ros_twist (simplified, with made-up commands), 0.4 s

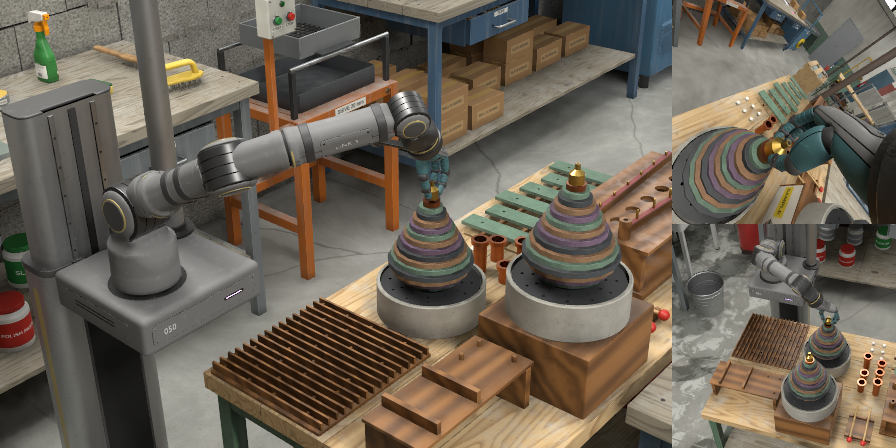R 456 374 258, 0 0 -100, -16 99 0, 17, tips 12 24 104, 21 54 105, 5 53 105. Base. Camera 1501 -949 1089, -62 63 -47, 73 68 -4

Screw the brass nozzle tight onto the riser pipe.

twist: {linear: {x: -0.003, y: -0.003, z: 0.001}, angular: {x: -0.01, y: 0.01, z: -1.81}}
gripper: {position: 0.002}
thumb: {thumb_x: 0.000, thumb_y: 0.000, thumb_z: 0.000}
index: {index_x: 0.000, index_y: 0.000, index_z: 0.000}
middle: {middle_x: 0.000, middle_y: 0.000, middle_z: 0.000}
cmd_vel: {linear: {x: 0.000, y: 0.000}, angular: {z: 0.000}}
